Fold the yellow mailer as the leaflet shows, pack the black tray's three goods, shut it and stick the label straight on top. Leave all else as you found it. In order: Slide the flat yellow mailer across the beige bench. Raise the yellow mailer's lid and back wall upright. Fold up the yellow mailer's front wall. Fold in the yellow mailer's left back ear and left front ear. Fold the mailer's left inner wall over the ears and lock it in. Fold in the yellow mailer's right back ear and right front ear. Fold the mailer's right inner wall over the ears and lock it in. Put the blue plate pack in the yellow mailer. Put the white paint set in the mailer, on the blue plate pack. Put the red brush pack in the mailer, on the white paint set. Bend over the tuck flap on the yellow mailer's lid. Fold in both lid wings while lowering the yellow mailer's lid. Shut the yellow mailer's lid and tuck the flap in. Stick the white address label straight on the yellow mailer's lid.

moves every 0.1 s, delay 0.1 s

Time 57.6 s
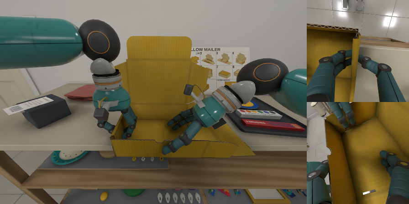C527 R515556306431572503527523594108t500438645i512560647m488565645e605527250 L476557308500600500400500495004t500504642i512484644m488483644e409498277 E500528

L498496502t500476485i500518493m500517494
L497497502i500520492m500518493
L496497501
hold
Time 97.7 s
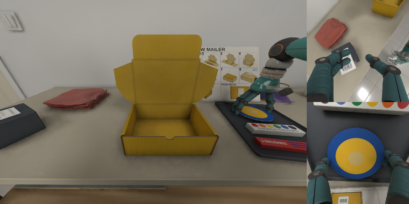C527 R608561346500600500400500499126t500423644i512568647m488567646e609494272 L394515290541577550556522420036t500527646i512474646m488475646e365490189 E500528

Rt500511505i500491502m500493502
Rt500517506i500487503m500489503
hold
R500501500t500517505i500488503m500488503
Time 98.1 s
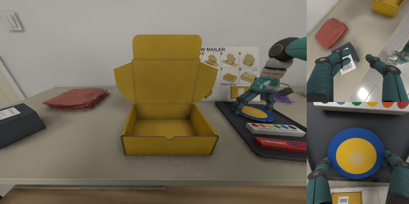C527 R608561347500600500400500499126t500424645i512567647m488566646e609494272 L394515290541577550556522420036t500527646i512474646m488475646e365490189 E500528

R500500500i500488502
R500494500m500489502
R500486499
R499478497
R497473493
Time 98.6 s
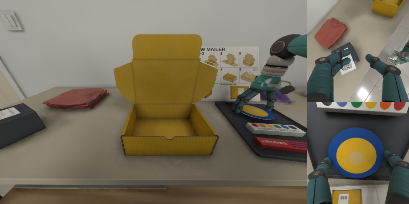C527 R608558346500600500400500499123t500426646i512566647m488565647e610492272 L394515290541577550556522420036t500527646i512474646m488475646e365490189 E500528

R493472484
R489473474
R485475463
R481477455
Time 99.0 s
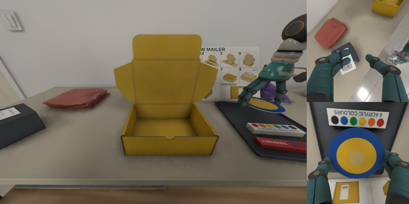C527 R605546340500600501400500499123t500426646i512566647m488565647e619489266 L394515290541577550556522420036t500527646i512474646m488475646e365490189 E500528

R477480452
R472482454
R466485460e511491486
R459488467
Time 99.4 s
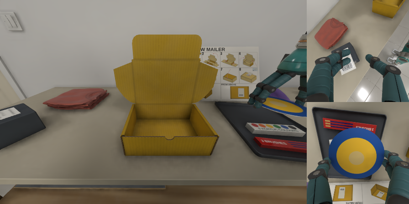C527 R595537320500600501400500499123t500426646i512566647m488565647e630486253 L394515290541577550556522420036t500527646i512474646m488475646e365490189 E500528

R451491476
R445493483498500500500
R443495489t500514504i500487503m500488502e478503530
R441496493e474500533
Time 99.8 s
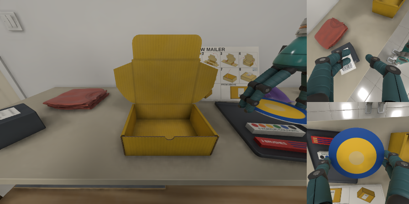C527 R575532308500600500400500499123t500426646i512566647m488565647e627486256 L394515290541577550556522420036t500527646i512474646m488475646e365490189 E500528

R440497495e469497535
R440500497e464499535
R440501500e459499534
R442502502e457496532
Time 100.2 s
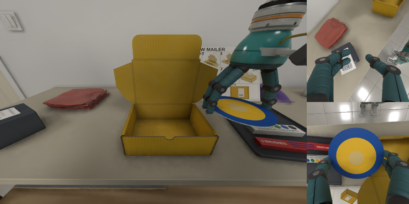C527 R548531305500600500400500499123t500425645i512566647m488565647e613486271 L394515290541577550556522420036t500527646i512474646m488475646e365490189 E500528

R446502504e458497527
R451503504
R457503505
R464504505
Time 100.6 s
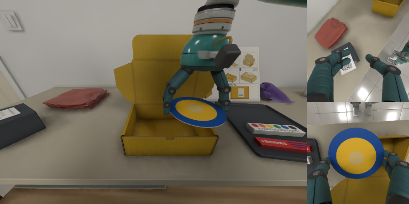C527 R524533307500600500400500499123t500425645i512566647m488565647e594485283 L394515290541577550556522420036t500527646i512474646m488475646e365490189 E500528

R474503504
R484502503
R493500502
R498500500
